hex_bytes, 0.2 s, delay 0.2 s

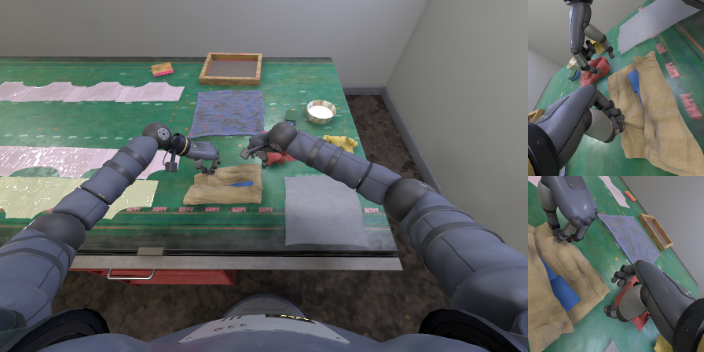R -17 584 477, 0 100 0, -50 0 86, 46, tips 15 16 125, 24 77 125, 7 78 126, -10 40 66, -21 39 59. L -182 611 450, 3 100 1, -95 3 -32, 0, tips 15 -30 123, 21 -44 123, 5 -42 123, -10 -43 56, -22 -41 51. Base. Head 0 55. Camera 1504, 0 82 57, 100 0 0

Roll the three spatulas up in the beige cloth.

80080080080080080084D80080080080080080080080080080080080080080080081E81A7C8800800800FFF800800800800800800800800800800800800800800800800800800800800
